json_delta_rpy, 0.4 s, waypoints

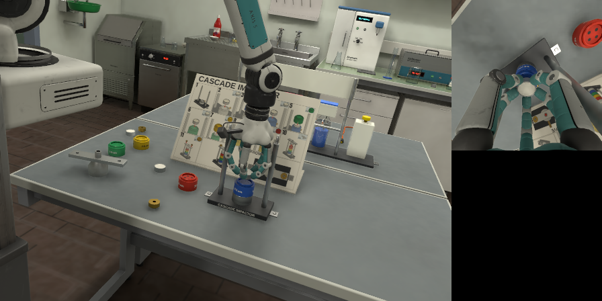R 481 -303 105, 0 0 -100, 99 13 0, 29, tips 0 -23 146, 22 -7 145, 13 18 145, -13 18 145, -22 -7 146. Base. Camera -356 -601 522, 85 37 -38, 45 -88 14

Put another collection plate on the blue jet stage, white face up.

{"arm": {"position": {"x": 0.9, "y": -0.5, "z": -15.3}, "rotation": {"roll": 0.2, "pitch": 0.0, "yaw": 0.0}, "grip": 0.09, "thumb": {"thumb_x": 0.0, "thumb_y": 8.2, "thumb_z": -3.8}, "index": {"index_x": -12.7, "index_y": 4.0, "index_z": -5.8}, "middle": {"middle_x": -6.9, "middle_y": -10.2, "middle_z": -5.8}, "ring": {"ring_x": 7.1, "ring_y": -10.2, "ring_z": -5.9}, "little": {"little_x": 13.0, "little_y": 3.8, "little_z": -6.2}}, "base": {"forward": -0.2, "left": 0.0, "turn_left": 0.0}}
